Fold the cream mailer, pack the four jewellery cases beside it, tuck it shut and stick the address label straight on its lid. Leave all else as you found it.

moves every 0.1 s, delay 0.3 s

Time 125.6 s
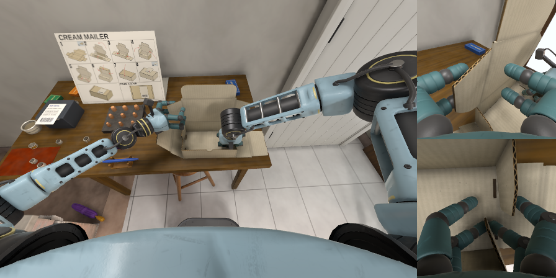C558 R521641335509595529600491497046t518481631i519543631m481510626r481496625e577546303 L474608349573514567569485429040t519528613i519472612m481471613r481528613e384587256 E500558

hold
hold
hold
Rt500509500i500491500
Rt500513499i500488500
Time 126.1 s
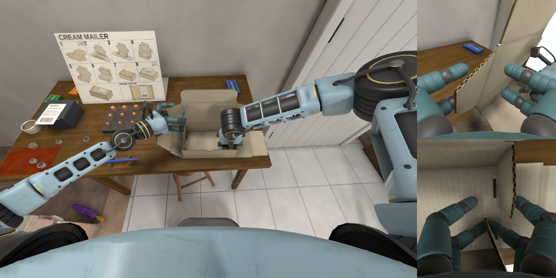C558 R521641335509595529600491497046t518481631i519543631m481510626r481496625e577546303 L474608348573514567568485428040t519528613i519472612m481472612r481528613e384588255 E500558

Ri500486499
Ri500486498
Ri500486498
Ri500486497
Ri500487496
Ri500487496 Lm500501500
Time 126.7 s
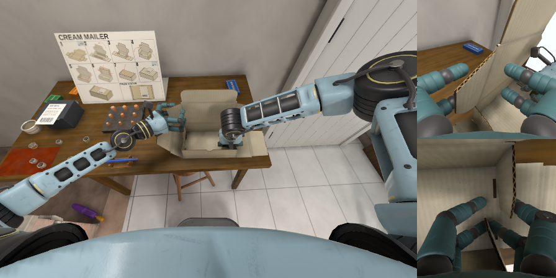C558 R521641335509595529600491497018t518493631i519527630m481510626r481496625e577546303 L474608348573514567568485428040t519528613i519472612m481472612r481528613e385588255 E500558

Ri500487495
hold
hold
Ri500488494 Lm500501499
hold
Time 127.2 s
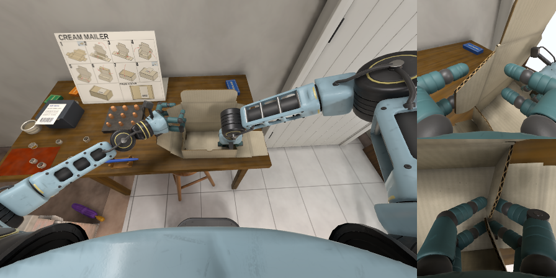C558 R521641335509595529600491497001t518493631i519510626m481510626r481496625e577546303 L474608348573514567568485428040t519528613i519472612m481472613r481528613e384588255 E500558

Rt500502499
Rt500504498
Rt500506497
Rt500508497
hold
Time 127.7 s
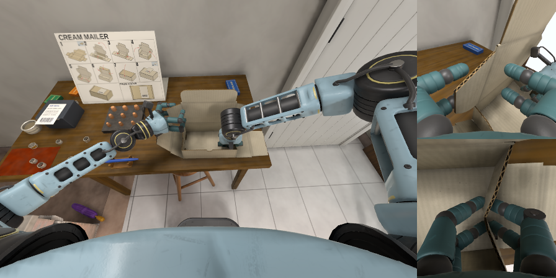C558 R521641335509595528600491497000t519492631i519507625m481510626r481496625e577546303 L474608348573514567568485428040t519528613i519472612m481472612r481528613e384588255 E500558

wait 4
L498500500
L481501498499498500500
L462503494496497500500
L448508489486496501500m500501499
L444513486475497501500
L445518484465497501500
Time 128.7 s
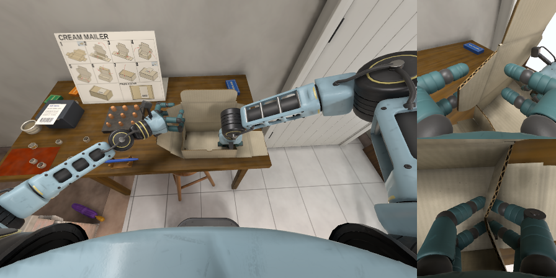C558 R521641335509595528600491497000t519493631i519508625m481510626r481496625e577546303 L470609348572515567569484429040t519528613i519472612m481472612r481528613e384590250 E500558

L447521484459498500500m500500501
L448523483456497501500m500499501
L452524484455498501500
L467529486455498501500
L487534489457498501500
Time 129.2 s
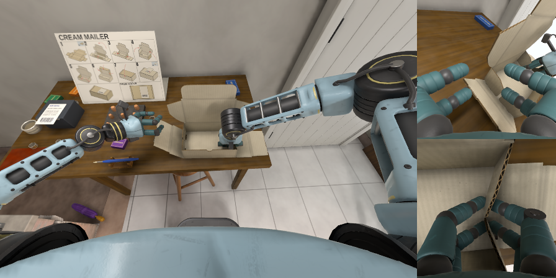C558 R521641335509595529600491497000t519493631i519508625m481510626r481496625e577546303 L449616342570542557571458444040t519528613i519472612m481472612r481528613e375572246 E500558

L510531493463499501500
L527523496472499501500
L534506498483499502500
L538492499491499504500
L553486499495498509500
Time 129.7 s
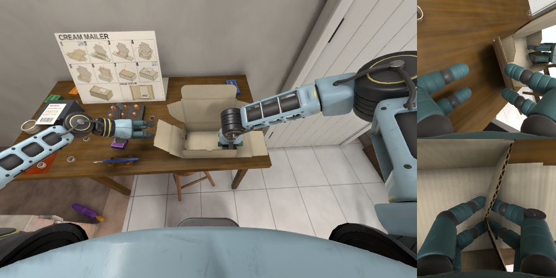C558 R521641335509595529600491497000t519493631i519508625m481510626r481496625e577546303 L445627337570565529572436473040t519528613i519472612m481472613r481528613e377574253 E500558

L567484499497496516500t500503503r500506503
L570491499497494521500t499504504r500508504
L557488502500491525500t500501501r500506502
L538493500501488530500
L526498500501486535500
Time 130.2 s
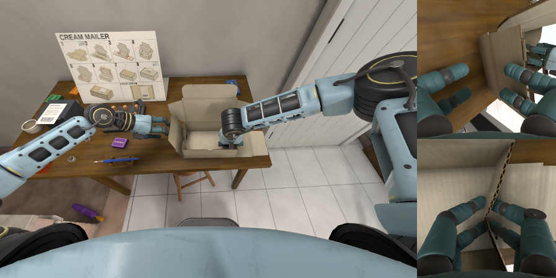C558 R521641335509595529600491497000t519493631i519508625m481510626r481496625e577546303 L463623336561576525580442481041t519529613i519472612m481472613r481528612e382579263 E500558

L520503500501486537500
L517508500501486537500
R501506500498500500500 L513514499500488532500
R500502501497500500500 L510520499500491526500
R499501501496500500500 L507523499500494517500r500504502
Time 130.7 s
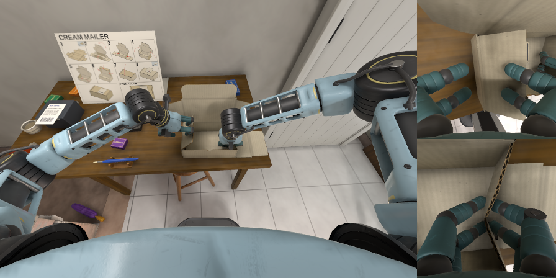C558 R521641335509595529600491497000t519493631i519508625m481510626r481496625e577546303 L474623336519593531598481495041t519529613i519472612m481472613r481528612e398584281 E500558

R499499500495500500500t499500500 L504524499
R499499500495500500500 L501525499500499501500
R499499500496500500500t498501499 L499525499500501496500
R499500500497500500500t498504498i500492496 L497520499r500504502
Rt499507497
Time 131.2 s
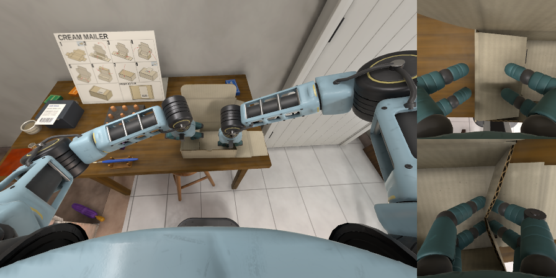C558 R521641334509597523600491497000t519491631i519507625m481510627r481495626e576546303 L476630335495594532600504503041t519529613i519472612m481472613r481528612e409586288 E500558

Rt500509497r500510496
Lr500502500
hold
hold
L498504500500501500500t500497497i500503497m500503497
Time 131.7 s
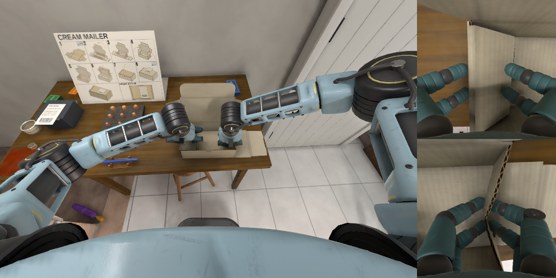C558 R520641334509597521600491498000t518492631i519507624m481509628r481495626e577546302 L476635335499595532600500502041t519529613i519472612m481472613r481530614e407588285 E500558

L497506501r500501500
L496508502r500501500
L497509501t499497498i500499500m500499500r500501500
L497509501t499496499i500499501m500499501r500500501
L497509500t500496499r500501500
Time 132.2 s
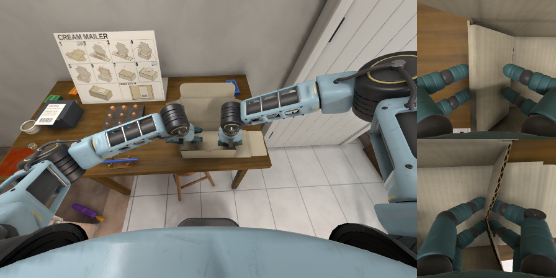C558 R520641334509597521600491498000t518492631i519507625m481509628r481495627e577546303 L475636335500595532600500501035t519526610i519474610m481474610r481530614e407588285 E500558

R500501499 L497508500t500495500i500499501m500499501r500501500
L497507500t500495500r500500501
L497507500t500495500r500501500
L497506500
L496505500t500498499i500506498m500506498r500493498
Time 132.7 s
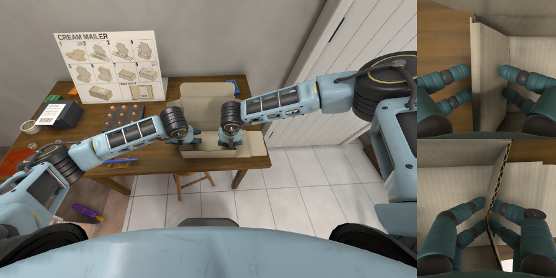C558 R520640334509597521600491498000t518493631i519507625m481509628r481495626e577546303 L474640336500595532600500501029t518519609i519473611m481473611r481530614e406588284 E500558

L496504500
L496504500t500498498i500505497m500505497r500493497
L496503499t500496499i500503497m500503497r500496496
L497502499i500502498m500502498r500497497
Lt500495499i500503498m500503498r500497497
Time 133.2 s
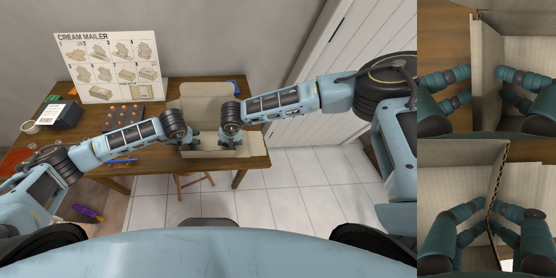C558 R520640334509597521600491498000t518493631i519507625m481509628r481495626e577546303 L473642336500595532600500501022t518516608i519478609m481478609r481524612e405589283 E500558

Lt500495499i500504499m500503499r500497498
Lt500495499i500504499m500504499r500497498
Lt500495499i500504499m500504499r500497498
Lt500495498i500505498m500504498r500497498
Lt500494497m500505497r500497498
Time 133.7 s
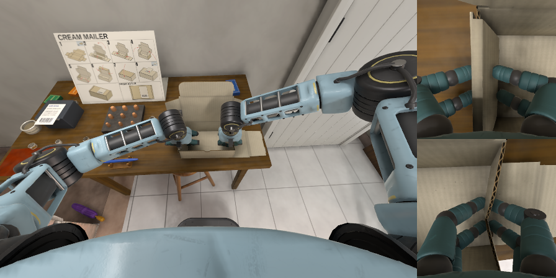C558 R520640334509597521600491498000t518493631i519507625m481509628r481495626e577546303 L472642336499595532600500501015t519513608i519482607m481482607r481519608e405589283 E500558

R500500499500500500500 L500500499i500506497r500497498
Lm500505497
Lt500493496i500507496m500506497r500497499
hold
Lt500493495i500508495m500507496r500497498
hold
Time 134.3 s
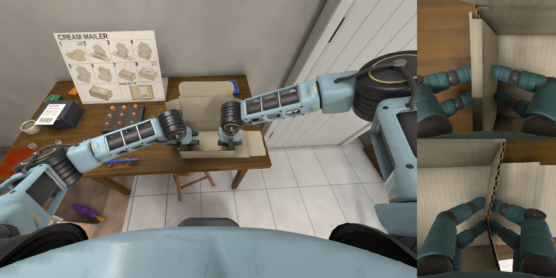C558 R520640334509597521600492498000t518493631i519507625m481509628r481495626e577546302 L472642336500595532600500501014t519512608i519482607m481482607r481517606e405589283 E500558

Lt500492495i500509494m500508495r500496498
hold
Lt500492495i500510494m500508495
Li500510493m500509494r500497498
L501499500
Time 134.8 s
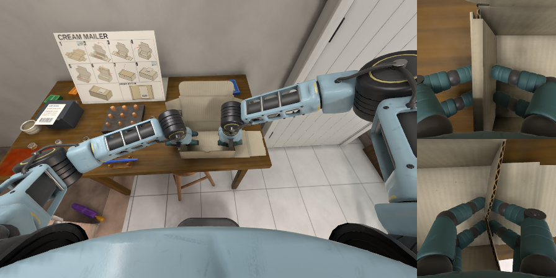C558 R520640334509597521600491498000t518493631i519507625m481509628r481495626e577546302 L472642336500595532600500501011t519511607i519483607m481484607r481515605e405589282 E500558

hold
Lt500493495i500510493m500509494r500497499
hold
R500501499
L501499500t500490495i500512493m500511494r500493496
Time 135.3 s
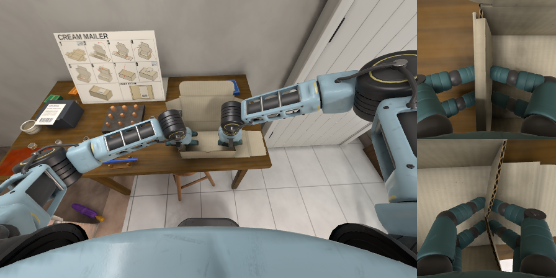C558 R520640334509597521600491498000t518493631i519508625m481509628r481495626e577546302 L472642336500595532600500501007t519509606i519486606m481486606r481513604e405589282 E500558

Lt500490495m500511494r500493495
L500499500r500495496
Li500512492r500496497
Lt500490493m500511492
hold
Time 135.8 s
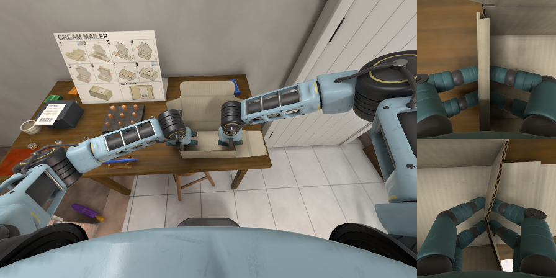C558 R520640334509597521600491498000t518493631i519508625m481509628r481495626e577546302 L472642336500595532600500500003t519507607i519488606m481488606r481509603e405589282 E500558

hold
L501500500501501494500i500511492m500510493
L502500500501504487500t500491494i500510493m500509494r500497497
L502501499502506482500t500492495i500509494m500508495r500498498
L502501499502506479500m500507495
L502502499502507478500i500508495m500507496r500498498
L502503499502507478500t500492494m500506497
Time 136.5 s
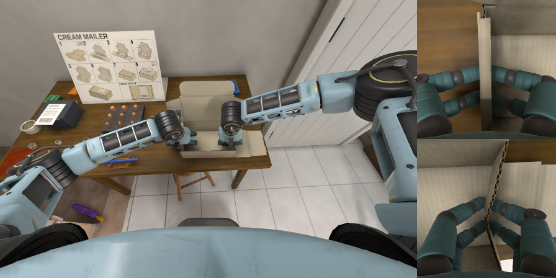C558 R520640334509597521600491498000t518493631i519508625m481509628r481495626e577546302 L473642336510594533600491497003t519507607i519488606m481488606r481509604e401588280 E500558

L502503499502507478500i500507496m500505498
L502504499501507479500
L502507499501505484500i500506498m500504500r500496496
L502510499t500491492
L502512499t500490491i500505499m500503502r500495494
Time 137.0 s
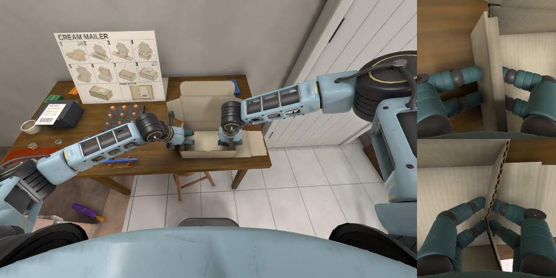C558 R521640335509597521600491498000t518493631i519508625m481509628r481495626e577546303 L474642336539586533592464487004t519509609i519488605m481489604r481512605e392587272 E500558

L502515499t500491493i500506498m500505499r500496497
L502516499
L502517499
L502518499
L502518498
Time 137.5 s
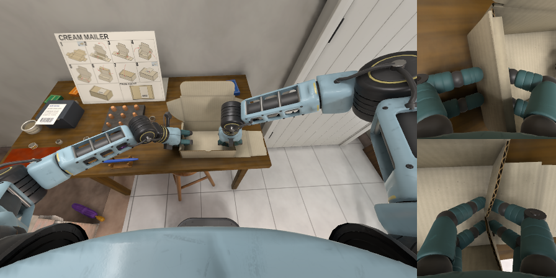C558 R521640335509597521600491498000t518493631i519508625m481509628r481495626e577546303 L474643337546582533589457483004t519510610i519489602m481490602r481513605e391586271 E500558

L502518498
hold
hold
hold
hold
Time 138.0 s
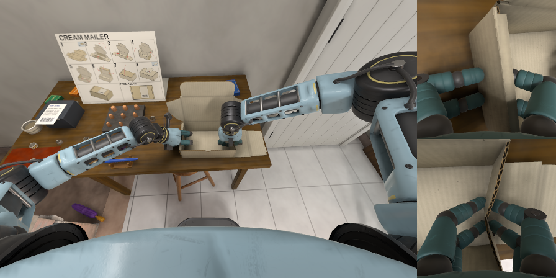C558 R520640335509597521600491498000t518493631i519508625m481509628r481495626e577546304 L474644337546583533589457484004t519510610i519490602m481490602r481514605e391587271 E500558

hold
L502509499500499501500t500493495i500503501m500503501r500496498
L502503499499498504500t500498498i500501500m500501500r500499499
L502499499499497509500t500501500i500499500m500499500r500501500
L501496499498495514500t500503500i500497500m500497500r500504500
